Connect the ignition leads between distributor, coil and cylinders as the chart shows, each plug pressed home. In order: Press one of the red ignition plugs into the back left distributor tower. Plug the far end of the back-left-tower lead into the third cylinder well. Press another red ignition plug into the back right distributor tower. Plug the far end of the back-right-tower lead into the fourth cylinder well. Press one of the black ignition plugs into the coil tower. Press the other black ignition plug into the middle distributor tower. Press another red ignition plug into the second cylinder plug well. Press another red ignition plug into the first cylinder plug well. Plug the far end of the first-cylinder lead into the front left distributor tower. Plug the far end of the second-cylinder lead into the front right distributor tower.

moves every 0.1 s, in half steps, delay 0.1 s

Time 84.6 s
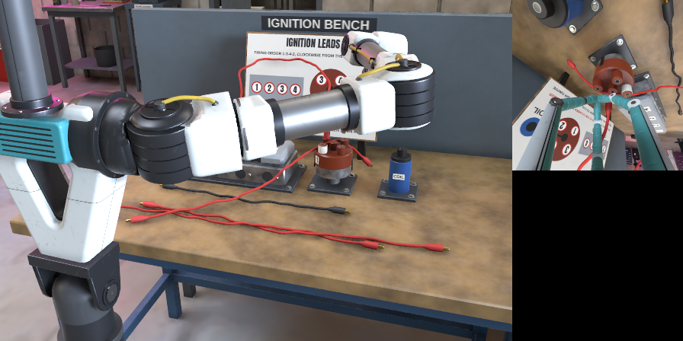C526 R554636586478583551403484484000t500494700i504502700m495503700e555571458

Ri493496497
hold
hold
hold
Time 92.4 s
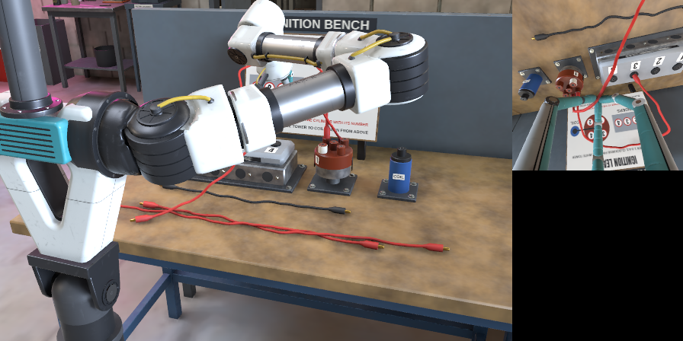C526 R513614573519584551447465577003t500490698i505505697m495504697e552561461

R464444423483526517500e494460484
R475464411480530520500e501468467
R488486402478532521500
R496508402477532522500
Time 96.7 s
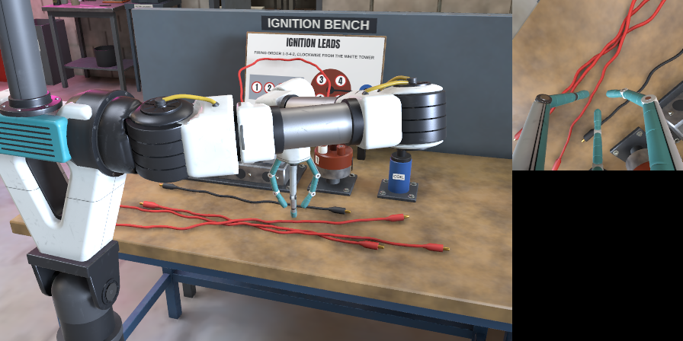C526 R516666535501599510508490599040t500474700i523513699m477513699e557576448

R496464498
hold
hold
hold
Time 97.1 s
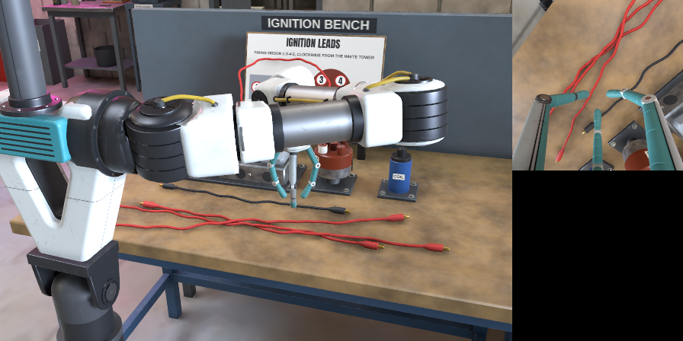C526 R516660535501600510508490599040t500474700i523513699m477513699e557574447

R497478500
R497456500
R497428500
R497412500e498466488
R496410498e498462488
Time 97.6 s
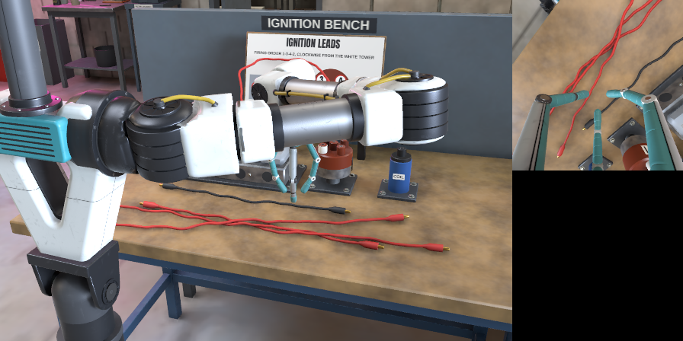C526 R516655535501599510508490599040t500474700i523513699m477513699e557573447

R496416498
R496440498500500500500
hold
hold
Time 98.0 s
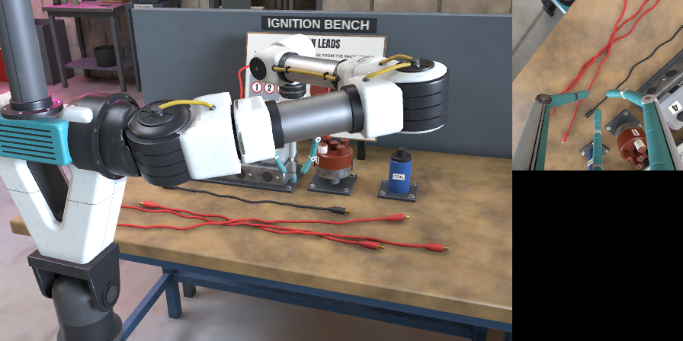C526 R516642535501599510508490599040t500474700i523513699m477513699e556567446

hold
hold
hold
R499498498500498500500
R502498499500496497500
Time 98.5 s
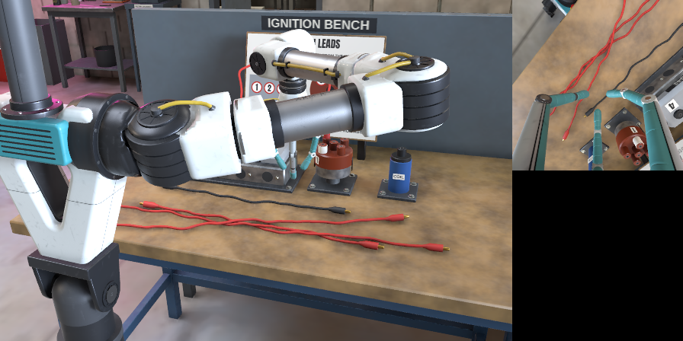C526 R516641535501599510508490599040t500474700i523513699m477513699e556567446

R504500499499490496500
R507502499499484493500
R511504501499478493500
R517506501499470490500
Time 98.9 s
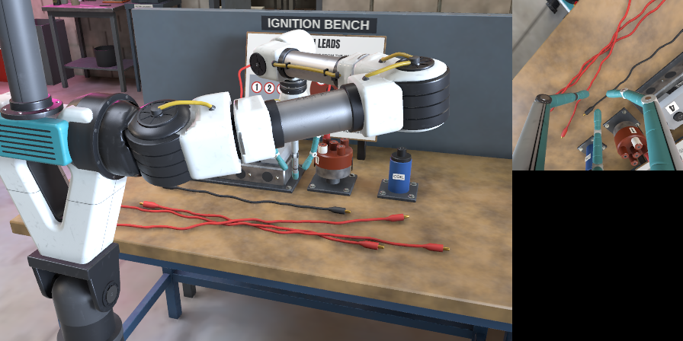C526 R517641535502599510502490599040t500474700i523513699m477513699e556567446

R521506500498464488500
R524508501496458485500e500500500
R528510502496452483500e498494501
R531510503493446480500
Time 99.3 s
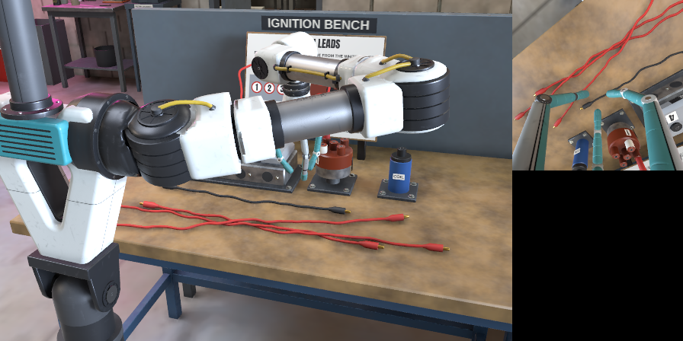C526 R521643535506599510482492598040t500474700i523513699m477513699e556568446

R535510502492440478500
R540510501489436478500
R544510500488430476500e500500497
R547510500484426474500e500498500
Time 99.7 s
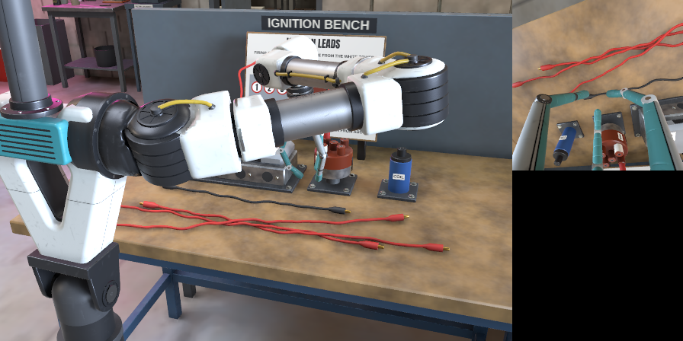C526 R528645536515599509451500587040t500474700i523513699m477513699e556567447

R550510500481422474500e498496504
R550510500477420472500e500500506
R552510500474416472500e500498503
R554508499470414470500
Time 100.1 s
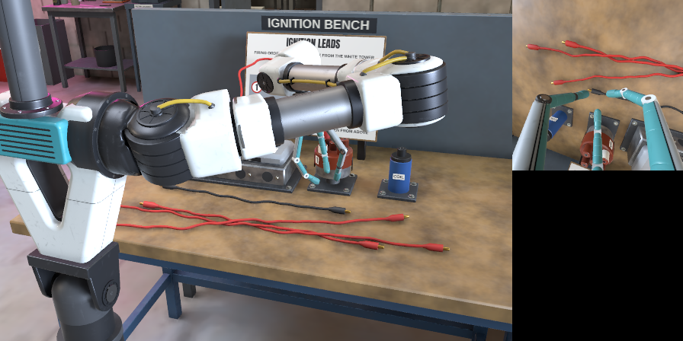C526 R537647536525597507420517558040t500474700i523513699m477513699e556566448

R556506498467412470500
R557504496464412470500
R557504496461410470500
R557502494456410469500e500494500
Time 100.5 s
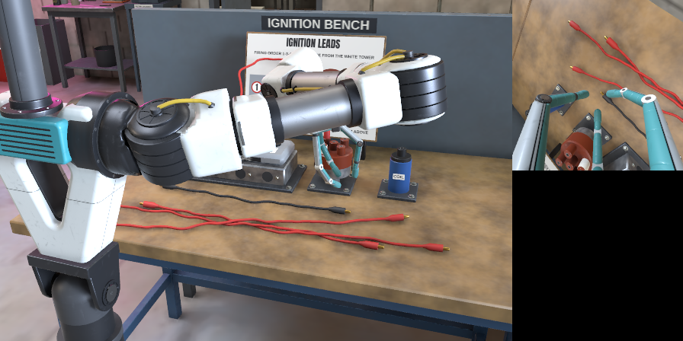C526 R547648536537593505408537510040t500474700i523513699m477513699e556566449

R556500495453412469500e500496503
R556496495450414472500e498494504
R555494493447416471500
R555494493446418473500
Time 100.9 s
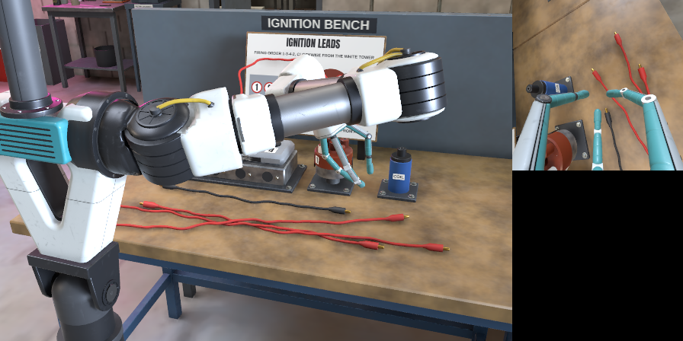C526 R557648535550587503422546457040t500474700i523513699m477513699e555565450

R550492494443420472500
R547490494443424472500
R545490494441428474500
R545488494443432475500
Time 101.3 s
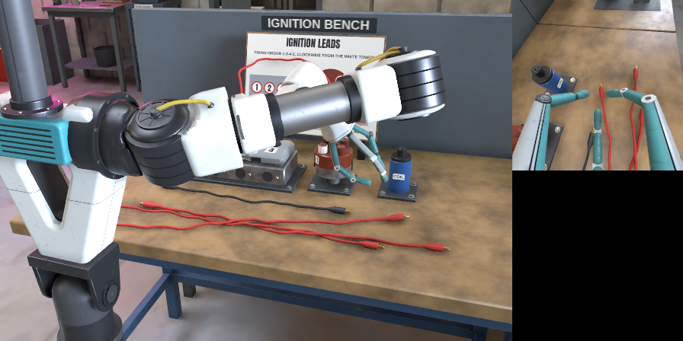C526 R567646534561579502457535417040t500474700i523513699m477513699e555565451

R542488494442436478500
R539488493444442480500
R535488494446446480500
R532486494449452480500e500504503
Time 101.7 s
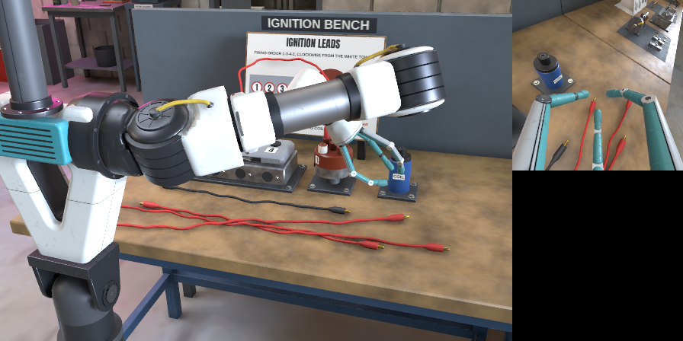C526 R574645533570572501492509401040t500474700i523513699m477513699e555564452

R527486495450456482500e501506502
R525488495455460483500
R522488495459466485500
R519490495463470487500
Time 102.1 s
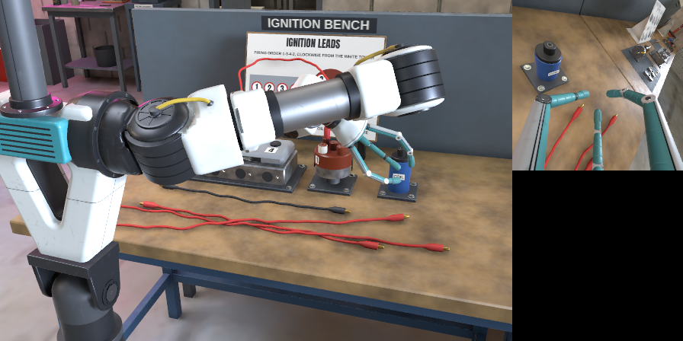C526 R580643533576565500516482403040t500474700i523513699m477513699e555564452

R516488497468476490500
R512490498474480491500
R509490498479484494500
R504492499486488496500
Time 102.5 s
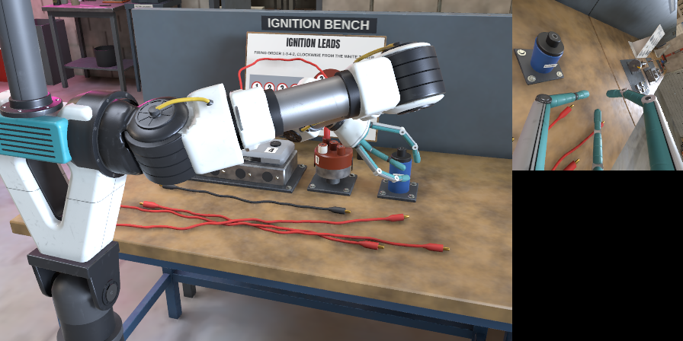C526 R583641532580560500527465410040t500474700i523513699m477513699e555563453

R503494497492494496500
hold
hold
R496498498
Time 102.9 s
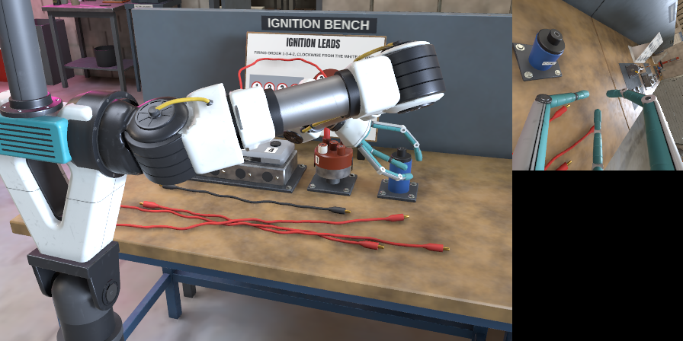C526 R584641532581559500529460413040t500474700i523513699m477513699e554562453

hold
hold
R497516500t500502500i499499500m501499500e505524496
R497538500t500505500i496498500m504498500e507544499
R499566498e508558504
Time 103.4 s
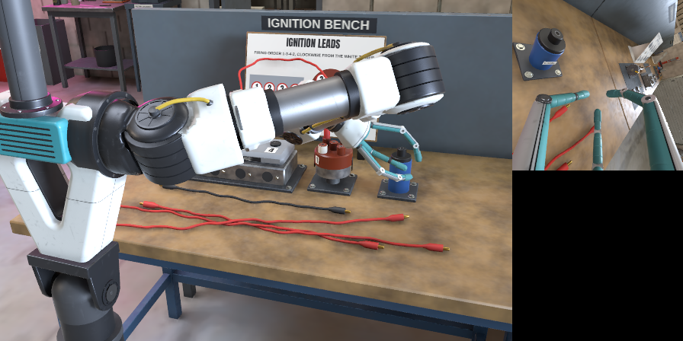C526 R583642532581559500529460413038t500475700i523513699m478513699e555563453

R499582498500498500500t500502500i499499500m501499500e505562509
R496592498t500506498i493496498m507496498e502556514
R496590498t500500499i499499500m501499500e500548516
R496576498t500499500
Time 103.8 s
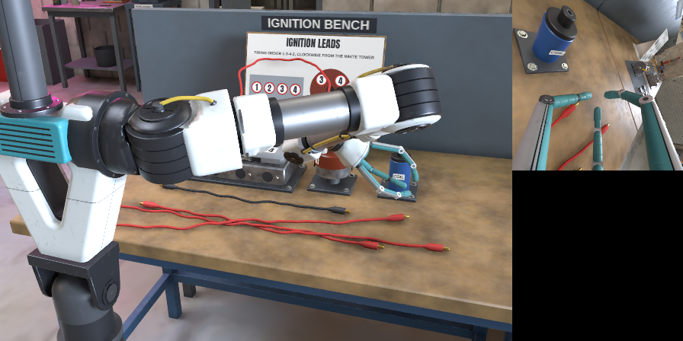C526 R584655532581559500530459414025t500482699i517510698m484509698e555572455

R496560498
R496536498
R496516498
hold
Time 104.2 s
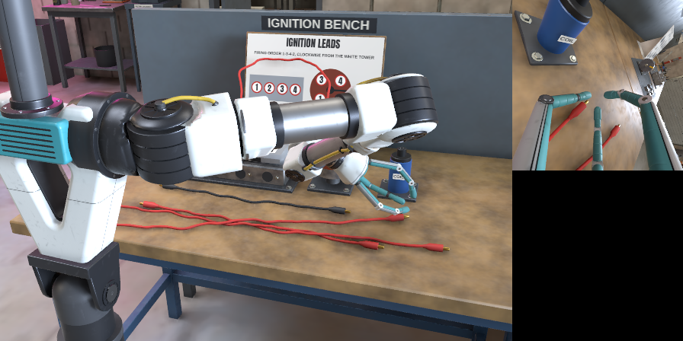C526 R584665532581559500530459414029t500479699i518510699m482510699e555577458

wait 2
R490504498500502500500
R483510499
R472520500500504500500
R467526501500506500500
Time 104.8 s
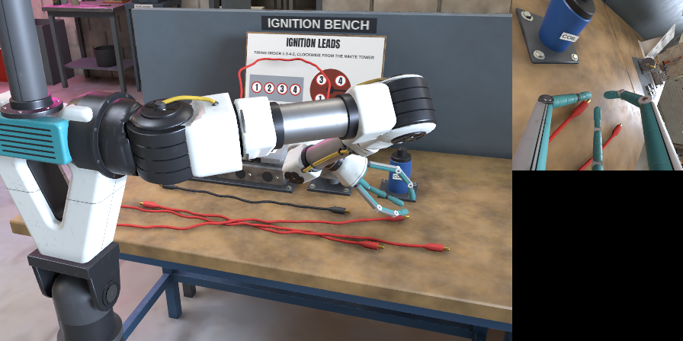C526 R583666532581559500530460413029t500479699i519510699m482510699e555577459

R469532500
R475534498500504500500
R483534496
R490530498
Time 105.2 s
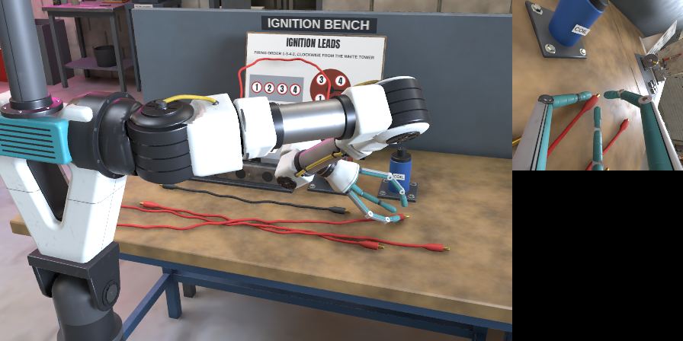C526 R578671532581559498527459413029t500479699i519510699m482510699e553580463

hold
R496510498
Rt500497501m498500500
Rt500498501i499500500m500498500
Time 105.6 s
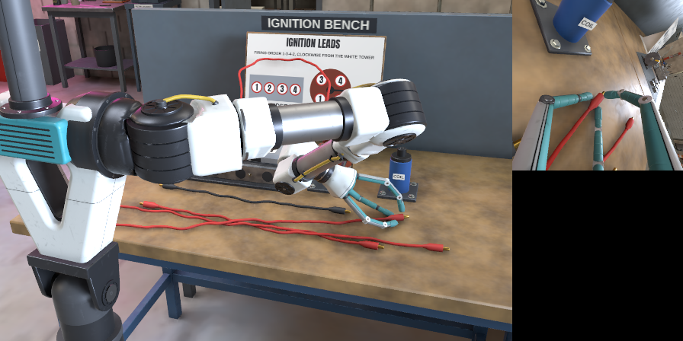C526 R577674532581558498527460412027t500482698i519510699m483512699e553582465

Rt500504499i491495497m508493497
Rt500510497i483491494m515489494
Rt500514496i480489493m519488493
Rt500509497i490494497m513491495
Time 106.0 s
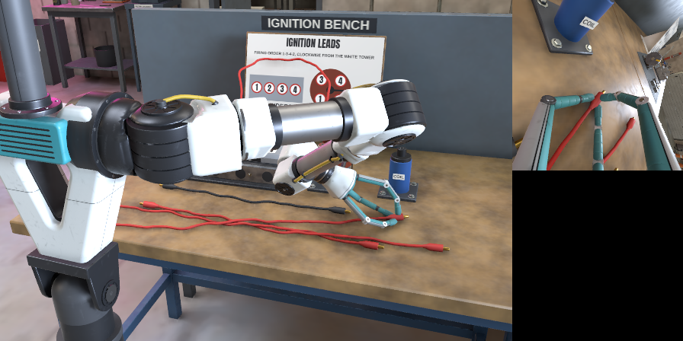C526 R577674533581559498527460412013t500486697i509505696m488508697e553582465

Rt500511497i491494497m514489494
Rm514488494
Ri490494496
Rm513487494
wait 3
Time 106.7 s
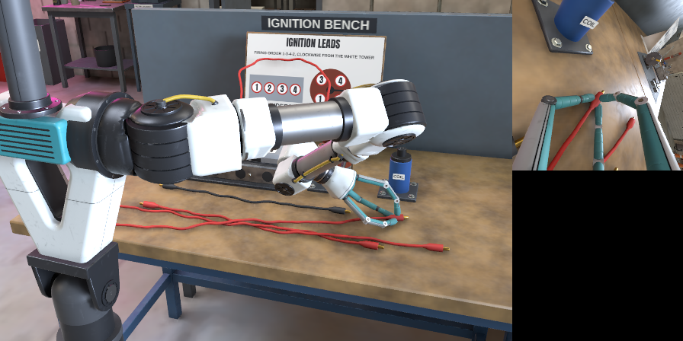C526 R577674532581559498527460412012t500487697i509505696m489508697e553582465

Rm513486493
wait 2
Rt500505498i495497498m506493497
Rt500501500i500500501m501500500
Rt500499500i501500500m499500500
R503502495
R505502496t500498502i500499501m502496500e502510490
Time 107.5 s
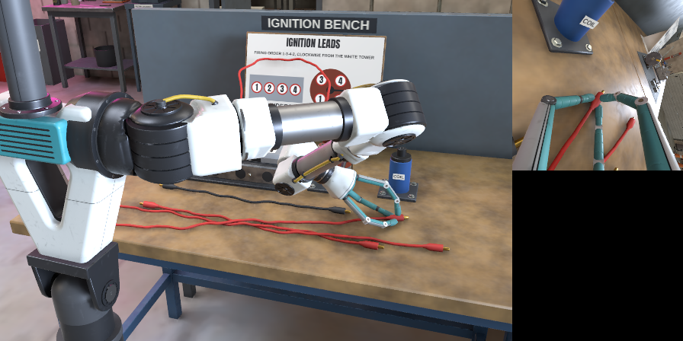C526 R577674532581559498527460412014t500486697i510506697m488510698e553582465

Rt500503500i493496499m509492497
Rt500509498i486492496m516488494
Rt500508497i488494495m514489494
Rt500504499i492497498m508493497
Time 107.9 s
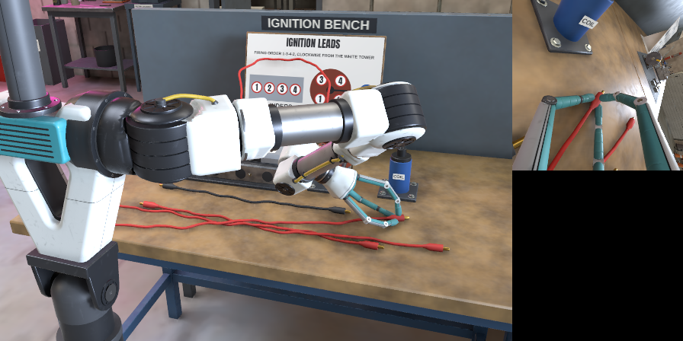C526 R577674532581559498527460412013t500487698i509505697m489509698e553583464

Rt500502500i496499499m505495498
Rt500506498i490495496m510491495
Rt500510497i485492494m516488493
Rt500511496m517488492
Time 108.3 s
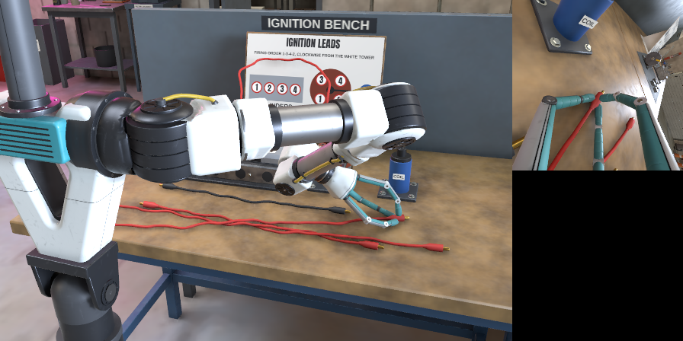C526 R578674532581559498527460413012t500487697i509506697m489509698e553583464

hold
Ri484492493
hold
hold
hold
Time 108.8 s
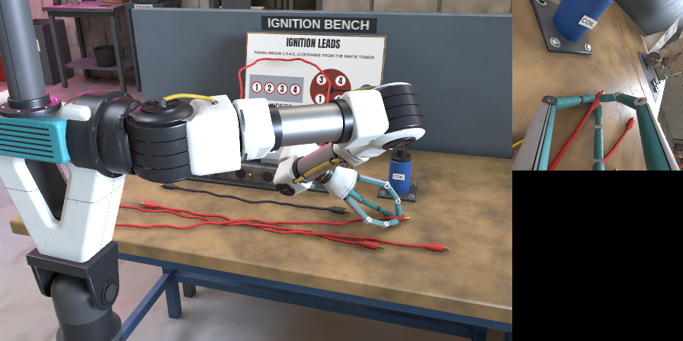C526 R578674532581559498527460413012t500488697i508506697m489509698e553583464

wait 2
R500488497
R500472497500500503500
R500446500501502504500
R497424503505506509500t500508498i492495498m514489494
R495410510510512515500t500506498i498499500m510490495
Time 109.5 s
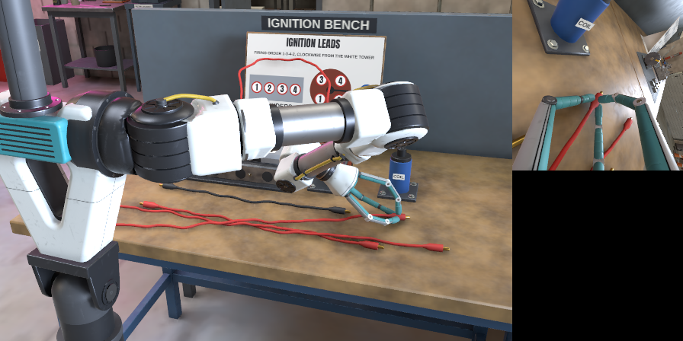C526 R578672532580560498527460413008t500487697i504504695m490509698e554581463

R494408515517518523500t500506499i495497499m509493497
R494416518520522530500t500495503i507505505m495502503
R496432517519522529500t500497503i504503505m497501503
R495456510t500500502i503503504m499500502
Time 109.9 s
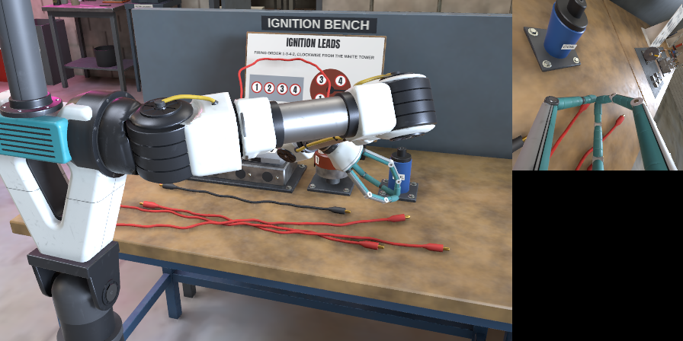C526 R577659534573568496524469408000t500491697i503501695m494504697e555576457

Rt500503501i498499501m502498501
Rt500504500i496498500m503498500
Rt500505500i496498500m504498500
Rt500505500m504498500
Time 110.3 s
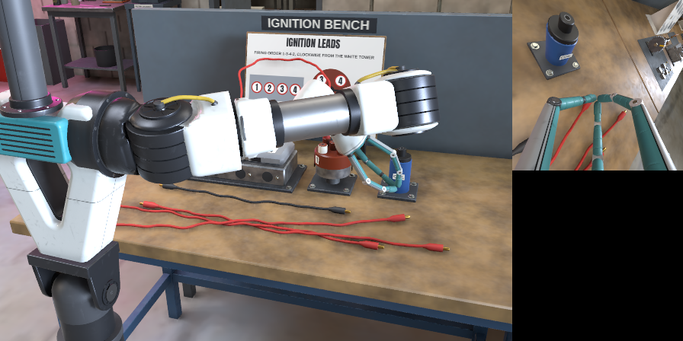C526 R576654535567574495520476405002t500491700i505503700m493504699e555574455

Rt500497500i505503500m497502500
Rt500490499i510505499m492505499
Rt500485499i514508499m487507499
Rt500488500i512507500m489507500
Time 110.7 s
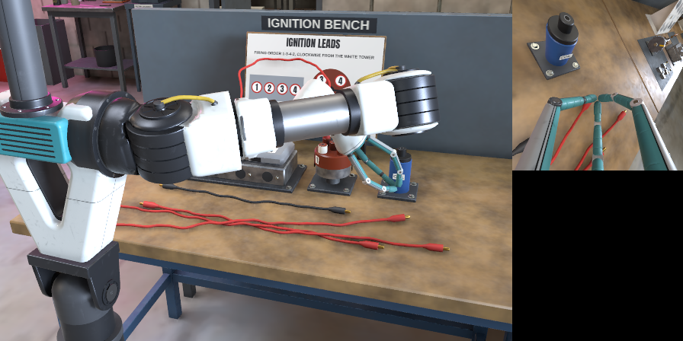C526 R576654535567574495520476405008t500489699i509505700m491505699e555574455

hold
hold
R499500498499498498500t500501500i497498500m502499500
R502508496498496494500t500506499i491495498m508495498
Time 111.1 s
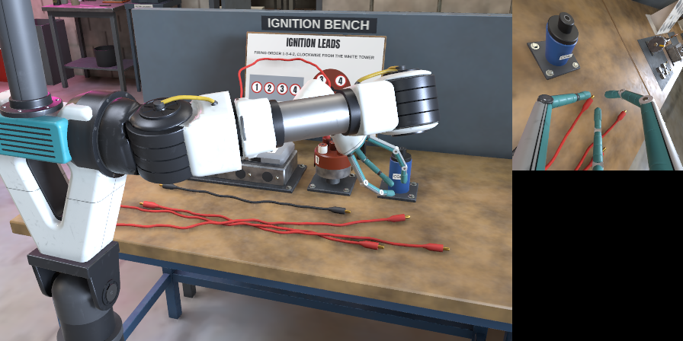C526 R576654535567574495520476405033t500477699i520512700m480512699e555574455

R504520492494492490500t500501500i499499500m500499500
R508532488490488482500m498500500
R511540485488486479500m496502501
R513542484486484478500
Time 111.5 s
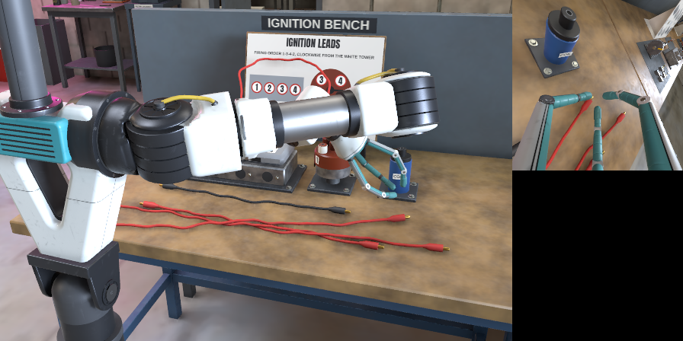C526 R578656535570571496522472406027t500479699i517510699m483510699e555575456

R514540486488486479500
R511534485487488482500
R507526489490490485500
R503514495
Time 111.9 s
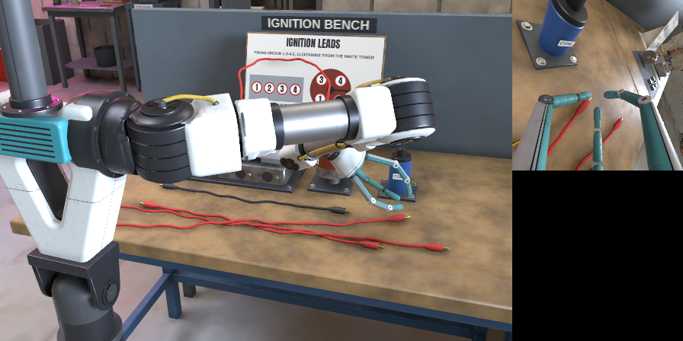C526 R581663532578562497526463411030t500479699i518510700m481511699e555578458

R500506497
hold
hold
hold
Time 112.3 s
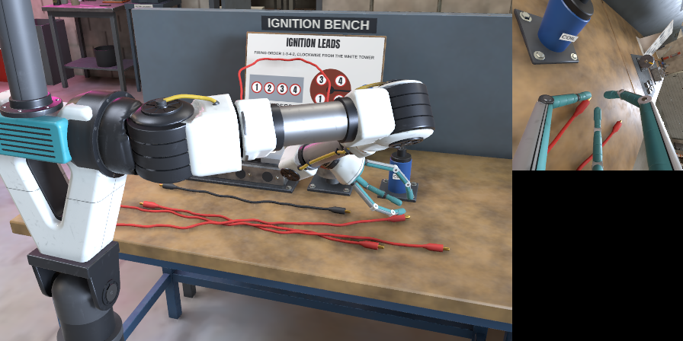C526 R582665532581559497526459412030t500479699i518510700m481511699e555580459

hold
hold
R499498498
R500498497
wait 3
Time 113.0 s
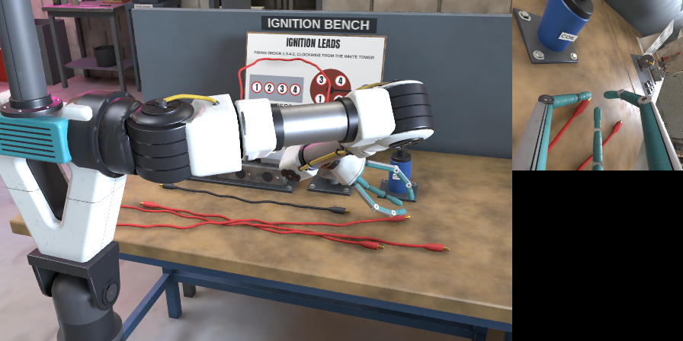C526 R582665532581559497527460412030t500479699i518510700m481511699e555580459

R490502498500496500500
R483508496500492500500
R479518494500490500500
R479524494500490500500
R483526496
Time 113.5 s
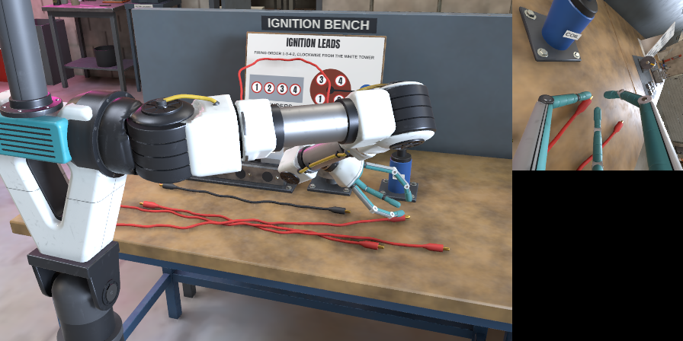C526 R580666531581559500529460413030t500479699i518510700m481511699e555580458

R489524496
R495516494
R497508490
R498502486
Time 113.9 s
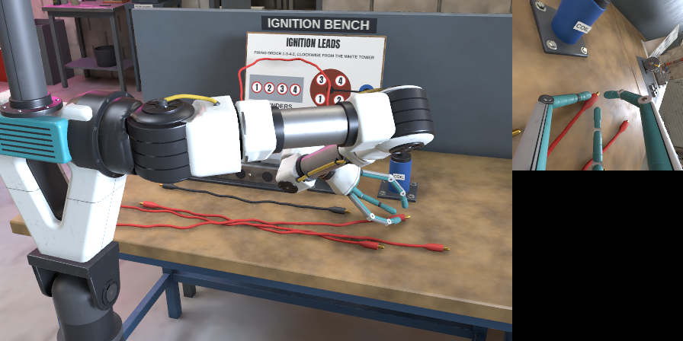C526 R579671531581559502532459414030t500479699i518510700m481511699e555582458

R498500486
R497500490
R498504494
R497512497
